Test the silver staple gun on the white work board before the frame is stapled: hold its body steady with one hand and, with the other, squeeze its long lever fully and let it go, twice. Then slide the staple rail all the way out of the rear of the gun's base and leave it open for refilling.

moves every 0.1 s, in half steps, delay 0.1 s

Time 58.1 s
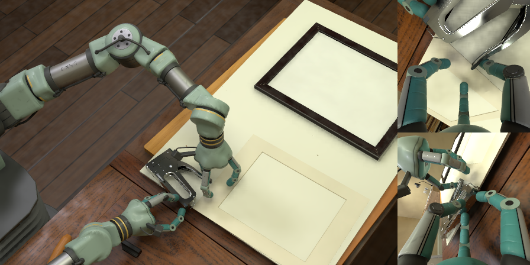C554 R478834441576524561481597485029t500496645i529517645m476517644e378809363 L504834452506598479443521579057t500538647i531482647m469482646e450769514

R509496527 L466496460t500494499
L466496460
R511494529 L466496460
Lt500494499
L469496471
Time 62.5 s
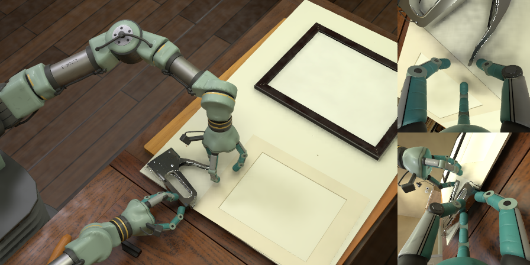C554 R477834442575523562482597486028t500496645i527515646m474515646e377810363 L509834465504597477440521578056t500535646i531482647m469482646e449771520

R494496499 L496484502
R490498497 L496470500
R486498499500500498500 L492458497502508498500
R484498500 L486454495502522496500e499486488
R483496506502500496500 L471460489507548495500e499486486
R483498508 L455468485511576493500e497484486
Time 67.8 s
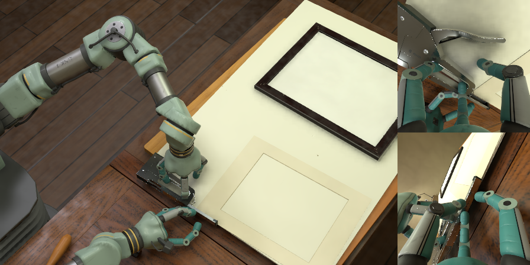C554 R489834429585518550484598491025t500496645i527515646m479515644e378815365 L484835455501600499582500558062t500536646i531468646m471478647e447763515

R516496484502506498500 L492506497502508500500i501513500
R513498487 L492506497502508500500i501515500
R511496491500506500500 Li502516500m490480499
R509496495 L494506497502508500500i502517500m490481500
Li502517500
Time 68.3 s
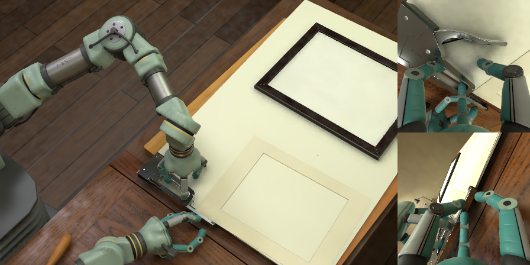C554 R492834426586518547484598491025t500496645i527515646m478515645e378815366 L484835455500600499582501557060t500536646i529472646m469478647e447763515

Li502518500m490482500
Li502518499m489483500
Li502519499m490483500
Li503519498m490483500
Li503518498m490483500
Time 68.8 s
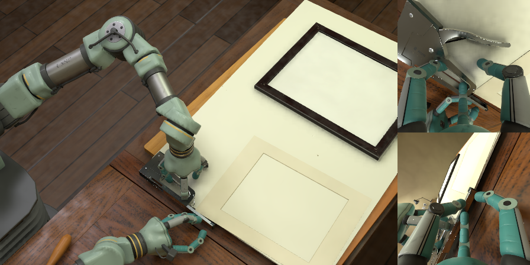C554 R492833425586518547484598491026t500496645i527515646m478515645e379815366 L484835455500600499582501557057t500536646i529477647m469481647e447763515

R500498504 Li503517498m490483500
R492498495 Li503517498
R484496484 L496502500i503518498m490483500
R473492473 L496496498i505518498m490483501
R465488464 L494488497m490484501
R460474464 L492476497i506511499m491486501
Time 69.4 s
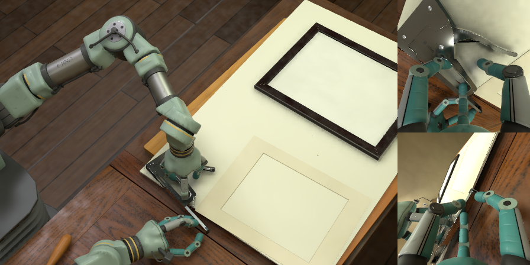C554 R488833420586518547484598491028t500496645i527515646m474516646e375816361 L484835455500600499583501556058t500536646i530491645m465475648e447763515

R457460467 L492466499i507508499m493489500
R458444476 L488458499502500500500i504502500m498493499
R462434482 L484458498502494500500i503498500m501498499
R469432491 L470468495500484500500i499491501m506511499
R476436496e492450481 L457476491500474500500i497489501m507514499e495492506
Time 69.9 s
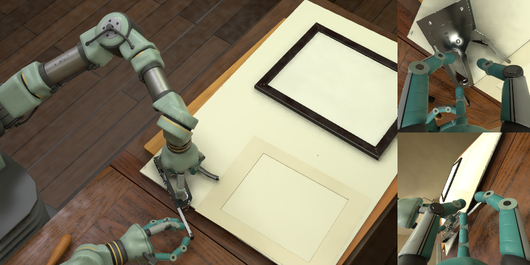C554 R481822416587518547484598492028t500496645i527515646m473516647e370811351 L481828455500600500581500558064t500536646i535493645m463468647e445758515

R484448500e495456489 L445486488500468500500m506513499e497498508
R488462499e499466494 L443494488500466500500i498493501m504507500
R492478499e500482498 L447502490500470500500
Re500492500 L459506492500478500500
L474504495500486500500
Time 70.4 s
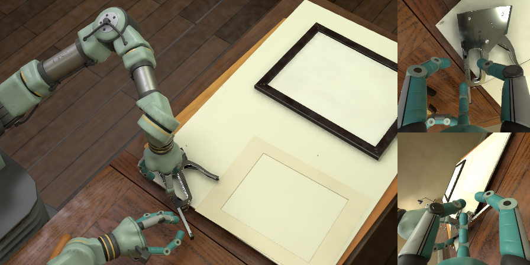C554 R479815416587518547484598492028t500496645i527515646m473516647e369805349 L471827452500600500566500575056t500536646i532482647m469481647e444758517

hold
hold
hold
hold
Lt500521501
Lt500522501
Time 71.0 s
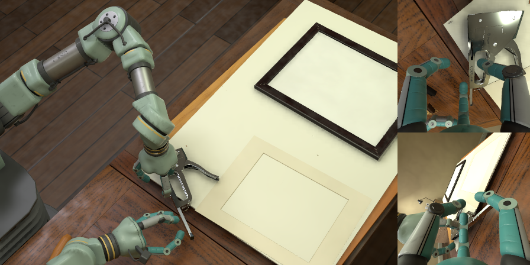C554 R479815416587518547484598492028t500496645i527515646m473516647e369805349 L469828452500600500564500577058t500539647i532482647m469482647e444758517

Lt500522500
Lt500511499
hold
hold
hold
hold
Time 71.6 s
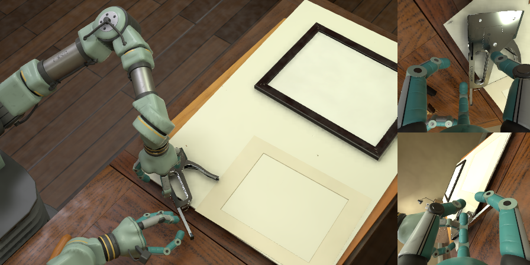C554 R479815416586518547484598492028t500496645i527515646m473516647e369805350 L469828452500600500564500577073t500561647i532482647m469482647e444758517

hold
L500496504500512500500
L503496508500524500500
L505496513500536500500
L507498515500542500500
L508500517500544498500
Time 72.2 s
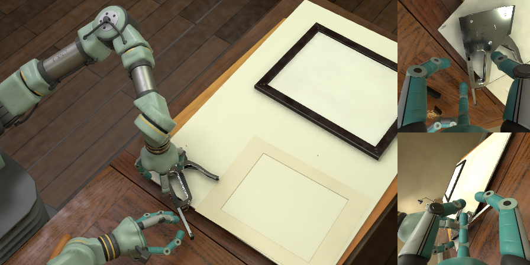C554 R479815416586518547484598492028t500496645i527515646m473516647e369805350 L470828454500600500577500564073t500561647i532482647m469482647e444758519

L508502517500544498500
L507504515500540498500
L505508511500532500500
L501516506500520500500
L500522504e508520497
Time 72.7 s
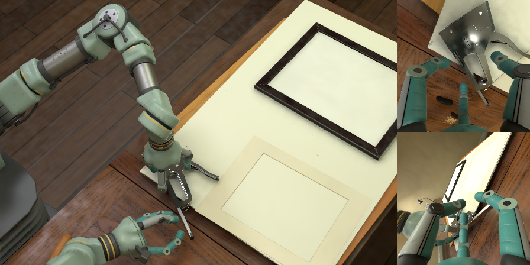C554 R479815416586518547484598492028t500496645i527515646m473516647e369805349 L472830457500600500591500541073t500561647i532482647m469482647e444759520

L498526502e510522497
L498526500
L498520500
L500514502
L502508502
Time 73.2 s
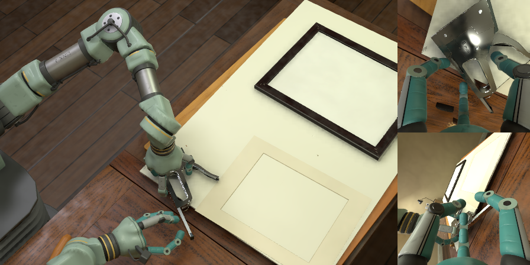C554 R479815416587518547484598492028t500496645i527515646m473516647e369805349 L473835457500600500592500539073t500561647i532482647m469482647e445762521

L504502502
hold
hold
hold
Lt500487500
Lt500478501
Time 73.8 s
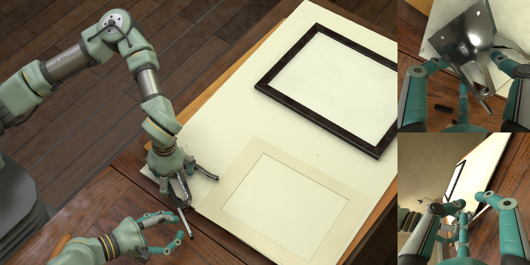C554 R479815416587518547484598492028t500496645i527515646m473516647e369805349 L473836457500600500592500540072t500559647i532482647m469481647e445762521

hold
Lt500482500
Lt500480498
Lt500477496
Lt500475493
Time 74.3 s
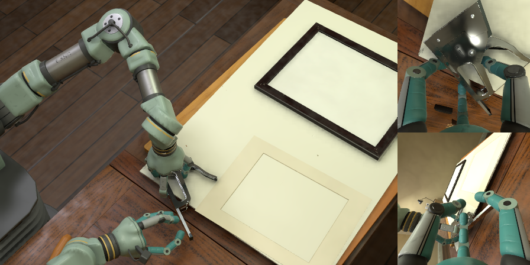C554 R479815416586518547484598492028t500496645i527515646m473516647e369805349 L474836457500600500592500540064t500541648i532477647m469476647e445762521

Lt500475493i499506500
L498498502t500475492
Lt500475491
hold
hold
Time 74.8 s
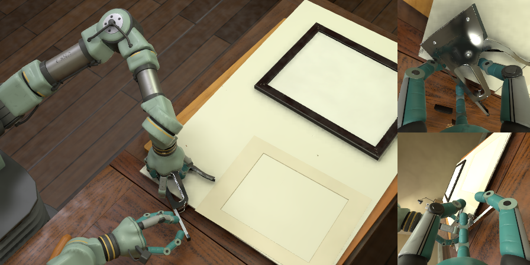C554 R479815416586518547484598492028t500496645i527515646m473516647e369805349 L474836457500600499592500539064t500536647i532472647m469471647e445763521

L496494500
hold
L496490500
L498486500
L498482500
L498478500
L498476500
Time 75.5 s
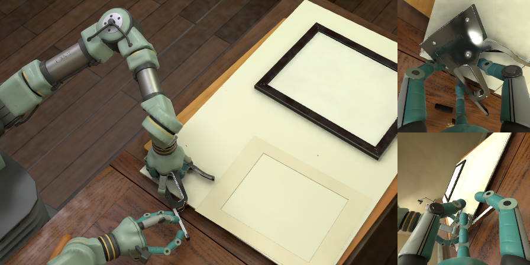C554 R479815416586518547484598492028t500496645i527515646m473516647e369805349 L473835457500600500592500539064t500535647i532472647m469471647e445762521

L498474498
L496478500
L496482500
hold
hold
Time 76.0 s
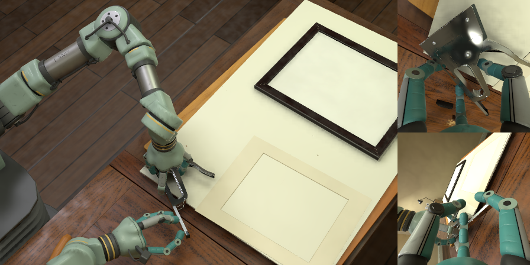C554 R479815416586518547484598492028t500496645i527515646m473516647e369805349 L473831457500600499592500540064t500535647i532472647m469471647e444760521

hold
L501490508500504498500
L504486519498506496500
L509482533494512495500
L512482543494518495500
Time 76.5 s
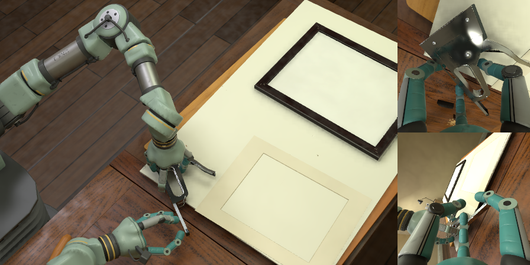C554 R479815416586518547484598492028t500496645i527515646m473516647e369805349 L475830460501600498593499536064t500535647i532472647m469471647e443760524

L518486558494528497500
L523488569496536498500
L528492577496542498500e484532555
L528492579498546498500
L530494580500550498500
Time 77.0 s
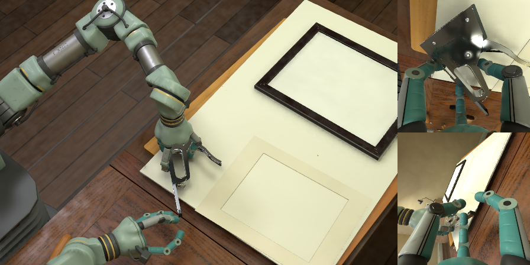C554 R479815416586518547484598492028t500496645i527515646m473516647e369805349 L480829475501600494599499510064t500535647i532472647m469471647e439766537

L530494580502554498500
L530494580502556498500
L532494580500556498500
L532496580500558500500
L534496578500560500500
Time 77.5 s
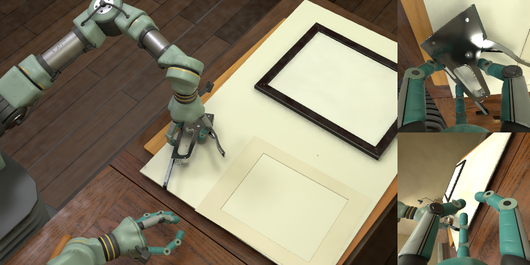C554 R479815416586518547484598492028t500496645i527515646m473516647e369805349 L488829492499600493595499469064t500535647i532472647m469471647e435769544

L532498576502560498500e499510508
L533498574502560498500
L527502565502554498500
L522504555500546498500
L518506540500534498500
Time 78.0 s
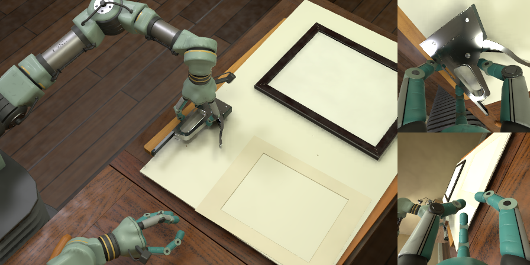C554 R479815416586518547484598492028t500496645i527515646m473516647e369805349 L495830508496600494574499433064t500535647i532472647m469471647e435771546

L511508527500524498500
L505510515
L499510506
L498510502500502500500
L496510502
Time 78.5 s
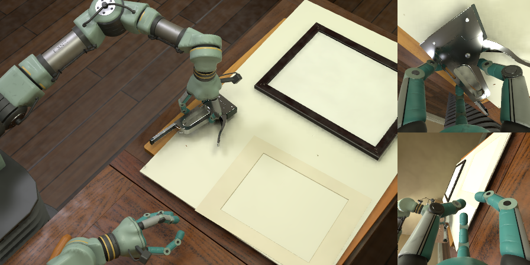C554 R479815416586518547484598492028t500496645i527515646m473516647e369805349 L497833511496600495567499425064t500535647i532472647m469471647e435772546

L496506500
L496504500
hold
L496498500
hold
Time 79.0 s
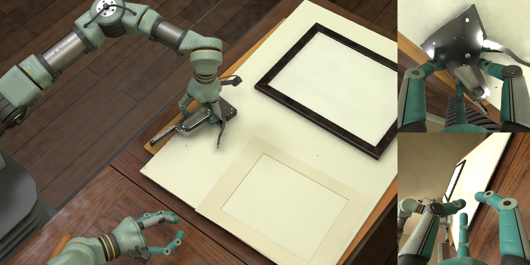C554 R479815416586518547484598492028t500496645i527515646m473516647e369805349 L497835511496600495566499425064t500535647i532472647m469471647e436773546

hold
Lt500520501
Lt500521501
Lt500521501
Lt500522498
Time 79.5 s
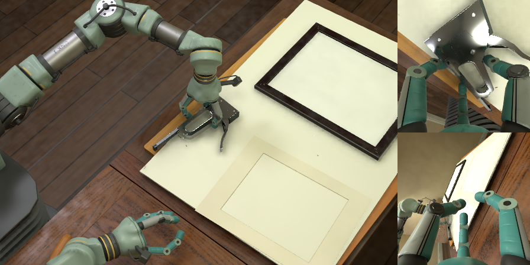C554 R479815416587518547484598492028t500496645i527515646m473516647e369805349 L497835511496600495566499425070t500554648i531481647m468480647e436773546

Lt500514498
Lt500505498
Lt500497500
Lt500496500
hold
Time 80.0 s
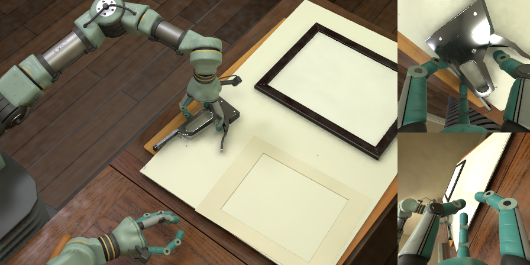C554 R479815416586518547484598492028t500496645i527515646m473516647e369805349 L497835511496600495566499425075t500563646i531481647m469481647e435773546

hold
L493496505
L489494507
L489490509
L491482507t500499500
L494466503
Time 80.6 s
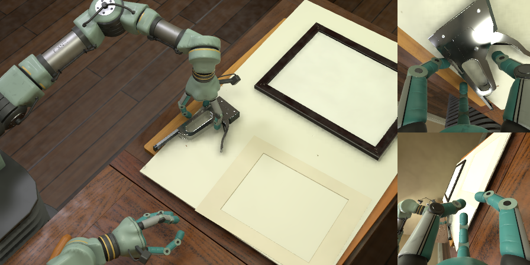C554 R479815416586518547484598492028t500496645i527515646m473516647e369805349 L496834512496600495566499425074t500563646i531482647m469481647e434773547

L496446502
L494424501
L492410503
L489404507e492454481
L489410509
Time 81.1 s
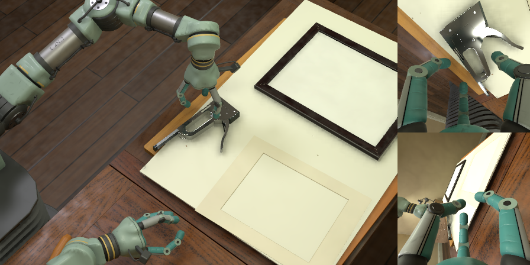C554 R479815416586518547485598492028t500496645i527515646m473516647e369805349 L495819513496600495566499425073t500562646i531482647m469481647e432765545

L489426509
L491444507
L491468505
hold
hold
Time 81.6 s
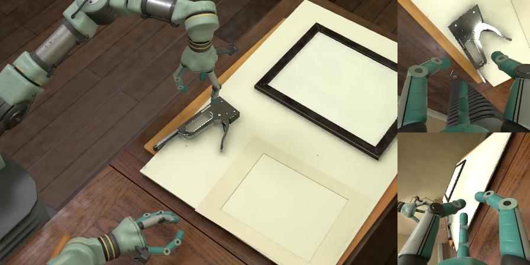C554 R479815416587518547484598492028t500496645i527515646m473516647e369805349 L494809515496600495566499425073t500562646i531482647m469481647e430759543

hold
hold
hold
hold
hold
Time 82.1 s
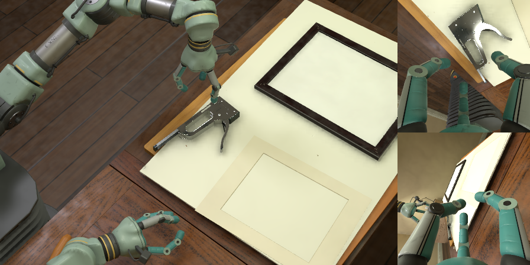C554 R479815416586518547484598492028t500496645i527515646m473516647e369805349 L494809515496600495566499425073t500562646i531482647m469481647e430759543

hold
hold
hold
hold
hold
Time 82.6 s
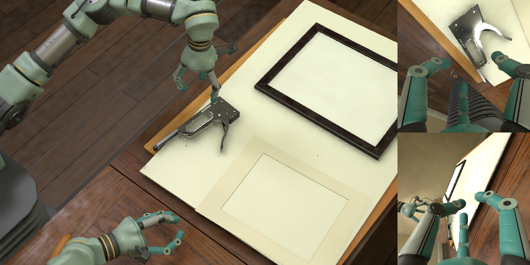C554 R479815416586518547484598492028t500496645i527515646m473516647e369805349 L494809515496600495566499425073t500562646i531482647m469481647e430759543

done
